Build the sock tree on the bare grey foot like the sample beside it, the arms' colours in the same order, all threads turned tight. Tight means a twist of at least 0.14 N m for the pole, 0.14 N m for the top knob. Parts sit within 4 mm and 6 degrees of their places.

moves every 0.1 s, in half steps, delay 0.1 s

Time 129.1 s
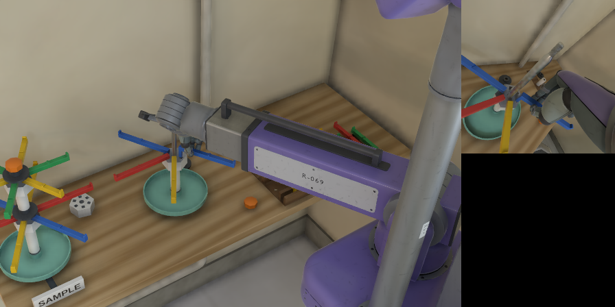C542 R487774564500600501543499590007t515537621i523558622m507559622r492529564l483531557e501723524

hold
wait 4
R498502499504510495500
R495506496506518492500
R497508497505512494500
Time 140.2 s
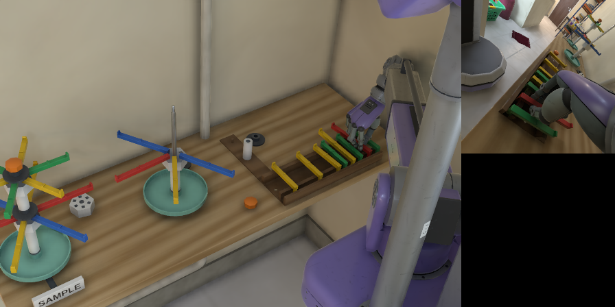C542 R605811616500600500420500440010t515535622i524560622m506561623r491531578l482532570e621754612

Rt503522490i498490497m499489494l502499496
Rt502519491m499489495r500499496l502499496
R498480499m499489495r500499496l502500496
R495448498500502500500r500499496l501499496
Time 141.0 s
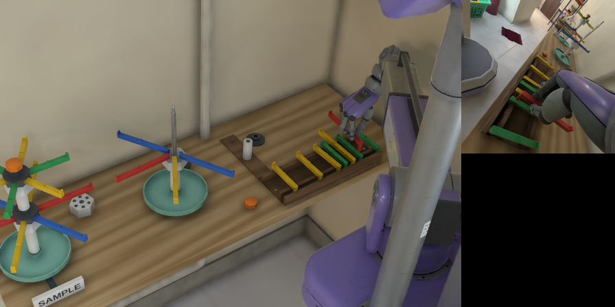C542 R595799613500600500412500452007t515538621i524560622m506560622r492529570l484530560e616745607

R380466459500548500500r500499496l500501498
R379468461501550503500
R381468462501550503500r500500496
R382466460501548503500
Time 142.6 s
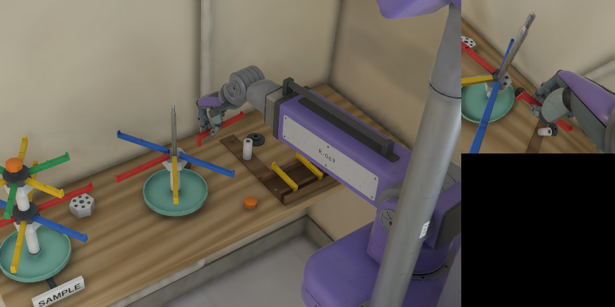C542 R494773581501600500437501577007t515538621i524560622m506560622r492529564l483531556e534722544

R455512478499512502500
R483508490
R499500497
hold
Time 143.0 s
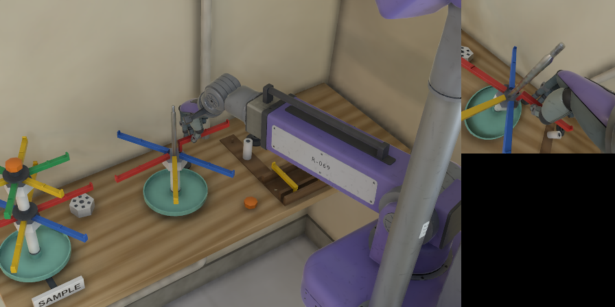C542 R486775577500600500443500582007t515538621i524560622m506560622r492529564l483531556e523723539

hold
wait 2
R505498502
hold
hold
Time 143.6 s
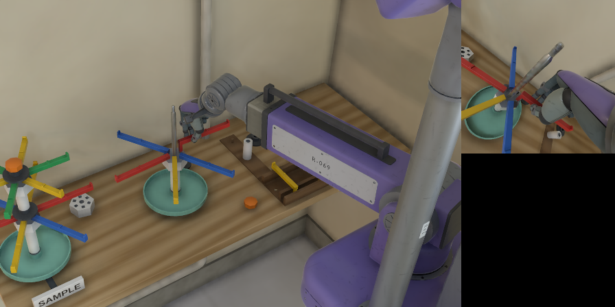C542 R486774577500600500443500582007t515538621i524560622m506560622r492529564l483531556e524723539

Rt501517493m499488495l500500501
hold
hold
hold
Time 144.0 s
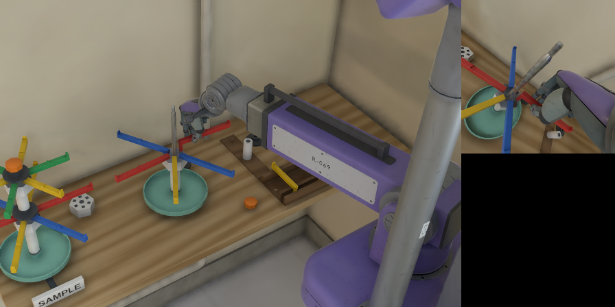C542 R487774577500600500443500582007t515538621i524560622m505559622r492529564l483531556e524723539

hold
hold
R502502496509498500500
R501504494518496499500
R500506496514496498500
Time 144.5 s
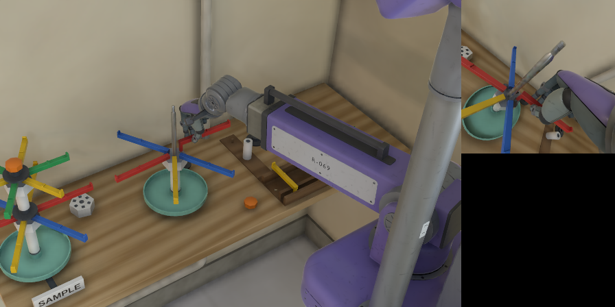C542 R486775577500600504442497582007t515538621i524560622m505559622r492529564l483531556e524723538

R502508501
R503510503
R504510502
R502506501
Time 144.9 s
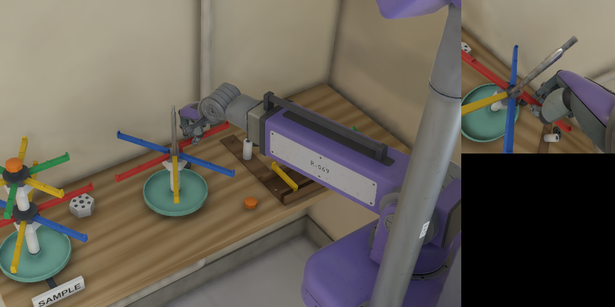C542 R486777577501600508441494581007t515538621i524560622m505559622r492529564l483531556e524726536

hold
hold
hold
R502506501497500501500
R502514501
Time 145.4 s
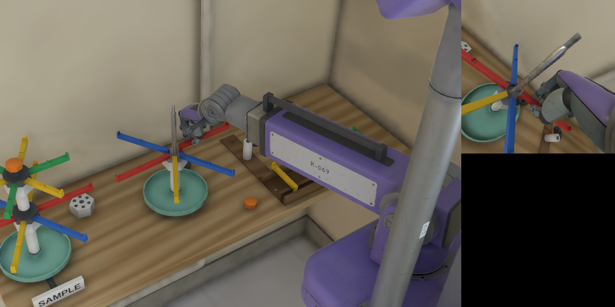C542 R486778577501600508441494581007t515538621i524560622m505559622r492529564l483531556e524726536

R502516501497502501500
R502512501
R502508501
hold
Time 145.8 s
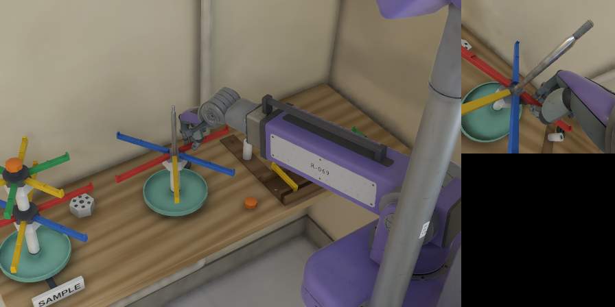C542 R486781577500600506442495581007t515537621i524559622m505559622r492529564l483531556e524729537

hold
hold
R502498501499498502500t500509497i499496499m500494497r500500499
Rt499500500i500499500m500501500r500500501l500500501
R503498499499500502500t500499500i500501500r499500500l500500499
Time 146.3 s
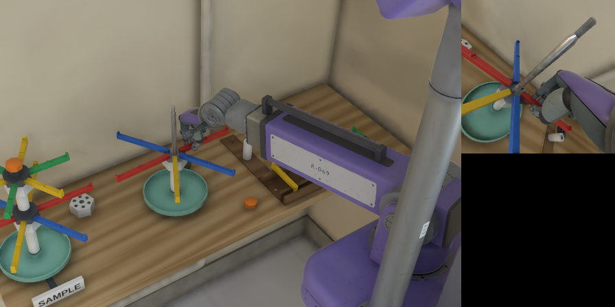C542 R486781577500600506441495581007t515537621i524560622m505559622r492529564l483531556e524729537

R503498499r500500499l500500499
Rt500500499i500501500m500501500r500500499l501500500
Rt500499500i500501500l500500501
R502494501501500498500t500499500i500501500m500501500l500500501
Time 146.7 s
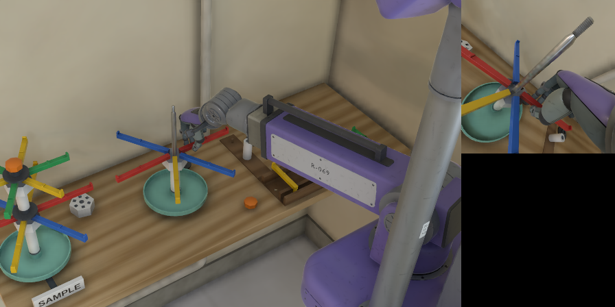C542 R486781577499600506441495581011t514535622i524561622m505561623r492529564l483531555e524729537

R504486500501498498500i500501500
R513466499501488498500t500499500m500501500r500500502l500500502
R529452504500476500500t501497500i500502500r500501507l501499505
R558458517498454499500m501501500r500501505l500501509
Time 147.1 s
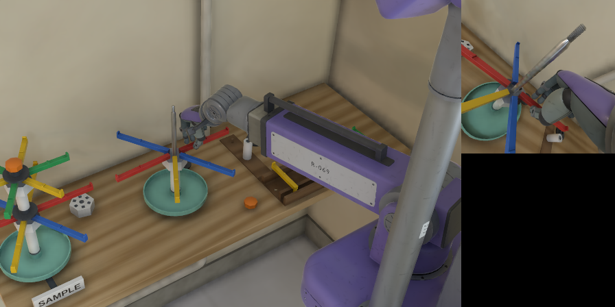C542 R487778577500600506438495579013t514534622i524562622m505562623r492529565l482531556e525727537

R586474532496438498500l500500506
R607496539497436501500i500500501r499500505l499502509
R620516536497444501500r499500505
R627526529498450499500r499500505
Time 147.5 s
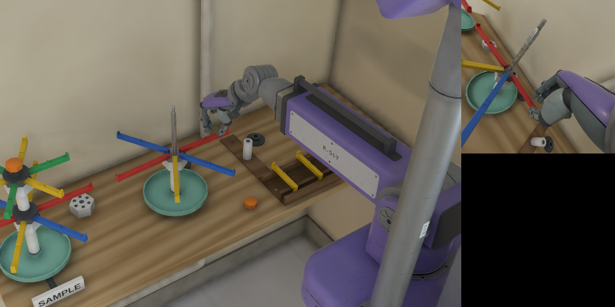C542 R503773582499600504413497550017t515532622i524564623m506563623r492530571l482531564e544722549

R630530523498452499500r500501503
R629534525498454499500r500501502l501501502
R624538531497456497500
R624540536498456495500r500501501
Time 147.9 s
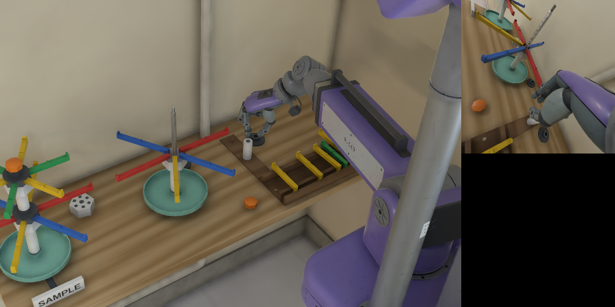C542 R529779588497600503402496517016t515532622i524564623m506563623r491531577l481532569e567727562

R623540538498458495500
R623542538497458497500
R624542540497458497500
R623542540500458496500
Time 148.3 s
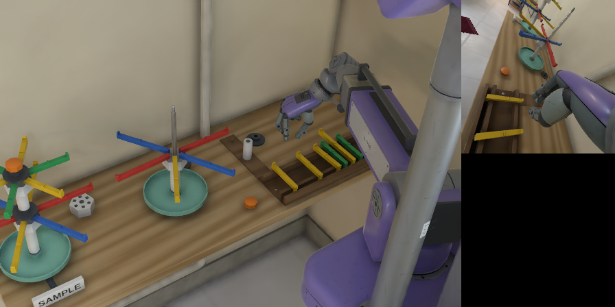C542 R555787595497600501401497486016t515532622i524563623m506563623r492531578l482533570e586734578

R623542538500458496500
R621542539498458495500
R612544535498460495500
R581548525498470495500
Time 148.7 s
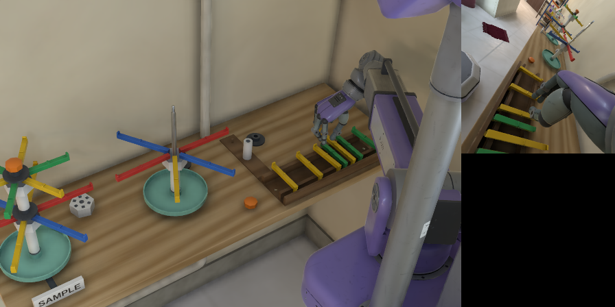C542 R580796604497600501410498457016t515532622i524563623m506563623r492531578l482533570e604741594

R550548516500482496500
R524532506500492496500
hold
hold
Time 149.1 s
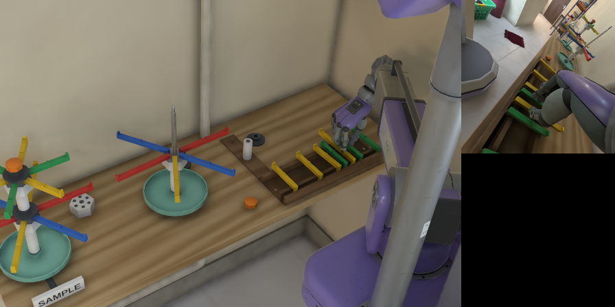C542 R593805607499600500417499444016t515532622i524563623m506563623r492531578l482533570e612749602

hold
R500500500
hold
R498500499
hold
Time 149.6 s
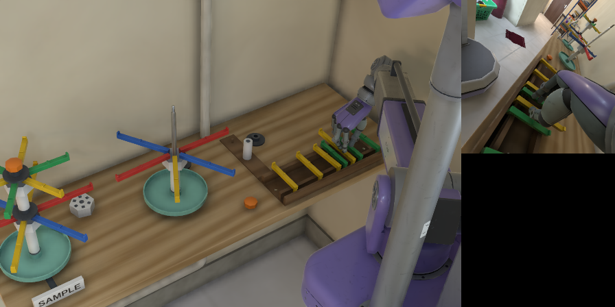C542 R593805607499600500417499444016t515532622i524563623m506563623r492531578l482533570e611749602

hold
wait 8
R499506497t500501500i500498500m500499500
R499514497501500498500t500505499i500496499m500497499r500499498l501500499
R500520500t500501500i500499500m500499500r500500499l500500501
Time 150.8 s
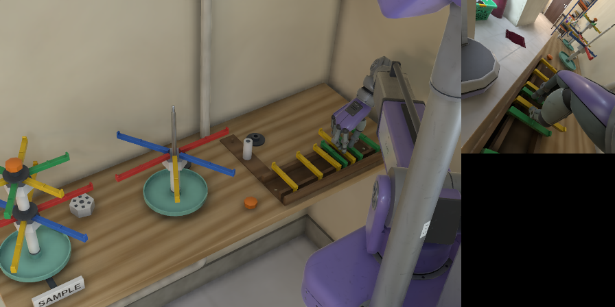C542 R592806607500600500417500444015t515532622i524563623m506563623r492531578l482533570e611749602

R500520500
R504518502l500500501
R507514503498500499500
hold
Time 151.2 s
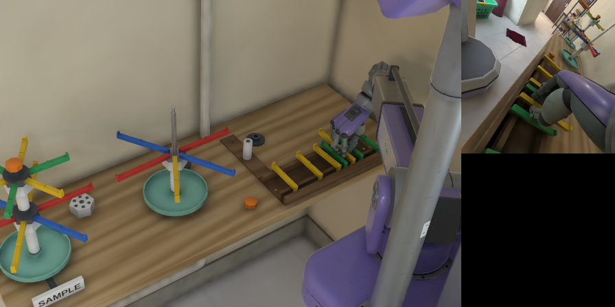C542 R593810608500600500417500444014t515533622i524562623m506562623r492532578l481532571e611753602

hold
hold
R501498498502500501500t500503500i500496499m500497500
Rt500505500i500495499m500495500
R500498500502500501500
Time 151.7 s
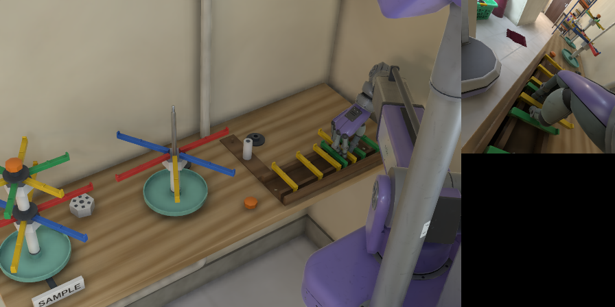C542 R593811608501600499417500444013t515533622i524561623m506561623r492532578l481532571e611754603

Rt500499500i500504501m500499500
Rt501508497i499500500m499496498r500499498l501500499
Rt502517493i499495499m499492496r500499496l502499496
R499494497t503522490i498490497m499489494
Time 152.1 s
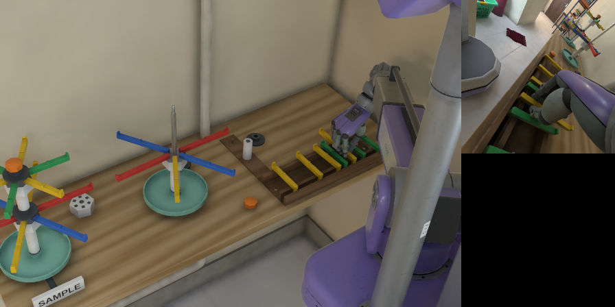C542 R593811608500600500417500444010t515535622i524561623m506559623r492531578l482532570e612754602

R496466498t502520491r500499496l502499496
R486436496500502500500i498489497m500488495r500499496l502499496
R448428488500506500500r500499496l501499496
R408436481500512500500r500499496l501499496
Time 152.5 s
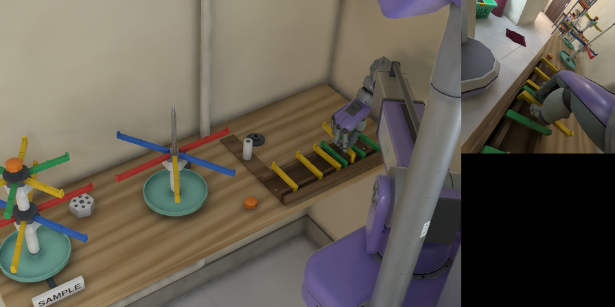C542 R592804608500600500417500444007t516538621i523560622m506558622r492530574l483531565e611748602

R385444479500514500500t501520491i499490497r500499496l501500496
R383448478499514502500i499491497r500499496
R381448477499514502500r500499496l500500498
R382450475499516502500m498488494r500499496l500500498
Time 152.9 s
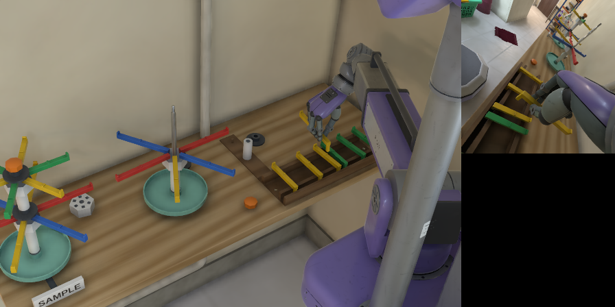C542 R570792604501600500412501452007t516537621i523559622m507558623r492529569l484530560e593737596

R381452477501516503500
R381452477501516503500
R383452478499516502500r500500497l500501499
R381454477499516502500
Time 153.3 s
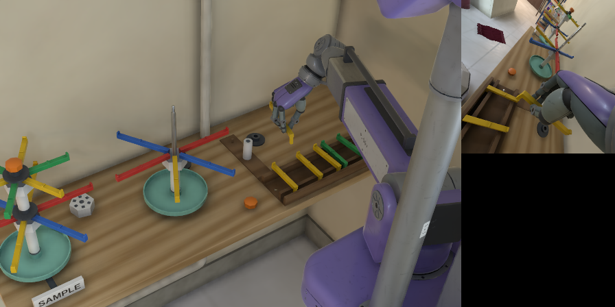C542 R545782599501600500408501462007t516537621i523560622m507558623r492528566l483530558e574729588

R378456478501514503500
R376458478501514503500
R376462478501516503500r500501498
R377468476499516502500
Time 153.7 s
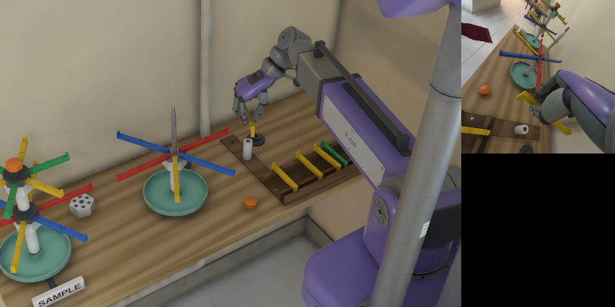C542 R519772594501600500404501472007t515537621i523560622m507558623r492528564l483531557e554721582

R375478477499516502500
R375488477501516503500
R377506476501516503500
R387520473501514503500
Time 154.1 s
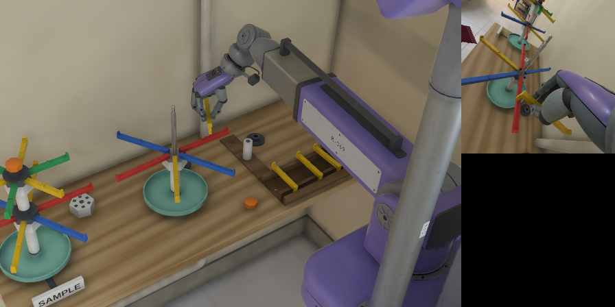C542 R493768589501600500401501483007t515537621i523560622m507558623r493529563l483531556e532717576

R417532470501512503500
R455532469
R481522478
hold
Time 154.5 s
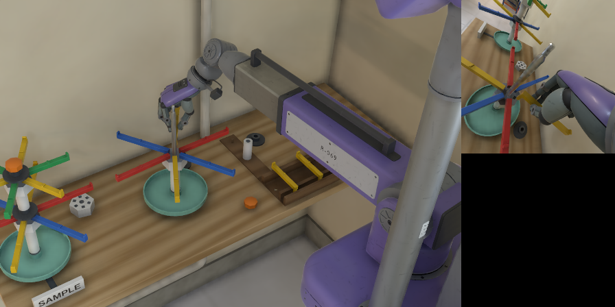C542 R475773583501600500400501491007t515537621i523560622m507558623r493529563l483531556e518722570

R503500499500502500500
hold
hold
hold
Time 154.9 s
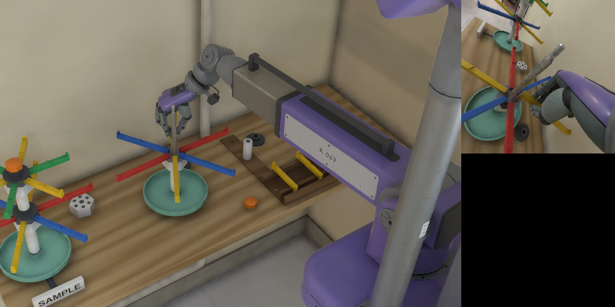C542 R474775582501600500400501492007t515537621i523560622m507558623r493529563l483531556e517723568

hold
R504496502
hold
hold
Rt500519492
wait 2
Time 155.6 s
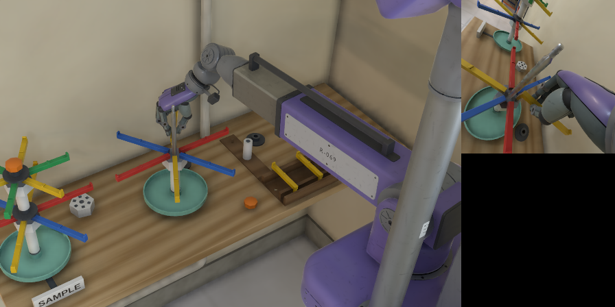C542 R474774582501600500400501492007t515537621i523560622m507558623r493529563l483531556e517723569

hold
hold
hold
R507500499506490507500
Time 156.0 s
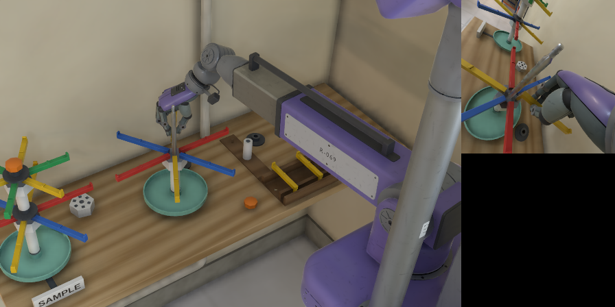C542 R474774582501600500400501492007t515537621i523559622m507558623r493529563l483531556e517723569

R510502498511482514500
R507504499
R500504500503496503500
R496506500
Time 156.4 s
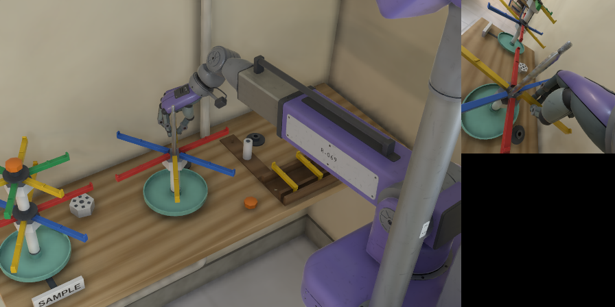C542 R475775583494600505401495484007t515537621i523559622m507558623r493529563l483531556e520724568

R496508500
R500510500
R502510501
Ri499492498m499487493
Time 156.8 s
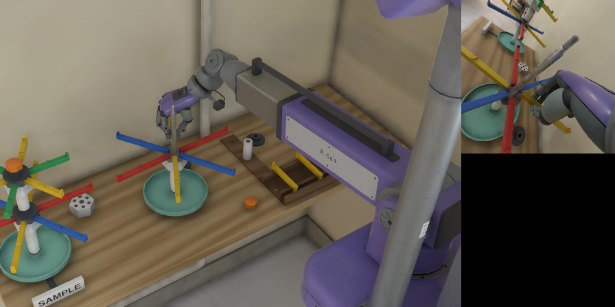C542 R474777583494600505401495484007t515537621i523559622m507558623r493529563l483531556e519726569

R503500499
R503498499
hold
hold
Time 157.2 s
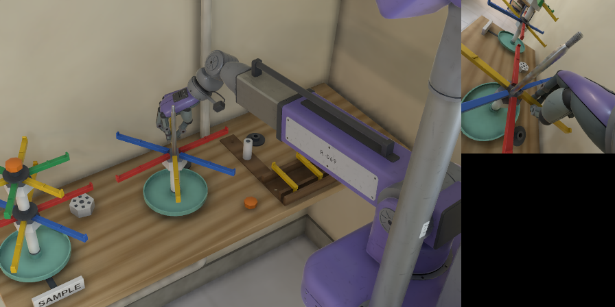C542 R474778583494600505401495484007t515537621i524559622m507558623r493529563l483531556e519727569

R503504499504500502500
R502512496505500502500
R502516496
R503514499503500499500t502520492
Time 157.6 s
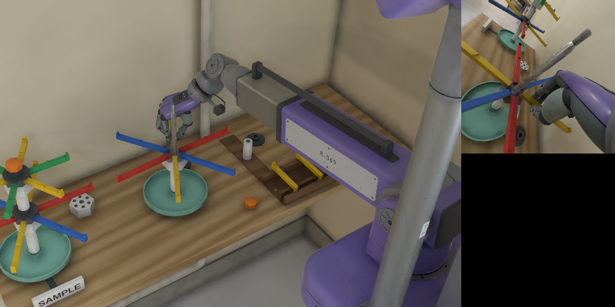C542 R474780582493600507402494484007t515537621i524559622m507558623r493529563l483531556e520728568

hold
R503502499
hold
hold
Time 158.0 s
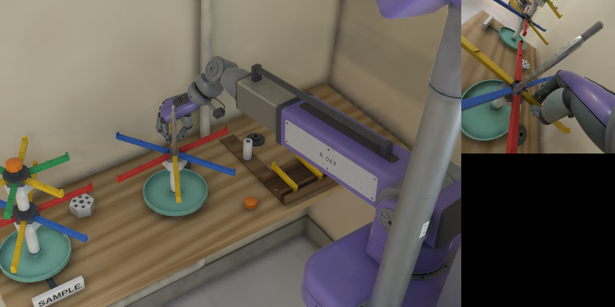C542 R474781582494600508401495484007t515537621i524559622m507558623r493529563l483531556e520730567

R503498499499500502500t501515494i499494498m498490495
R502498501497500501500t500505498i500498499m499497498r500500499
Rt500499500i500501500m501500500r500499500
Rm501500500r499500500
